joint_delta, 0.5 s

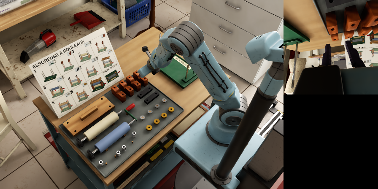R joints -37 32 -39 129 108 19 74, 537 41 107, 50 0 -87, 1 100 0, 35. Torso joints 497. Base. Camera -168 756 1168, 45 -43 -78, -69 -72 0

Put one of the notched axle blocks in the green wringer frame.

R484545470509554557429500
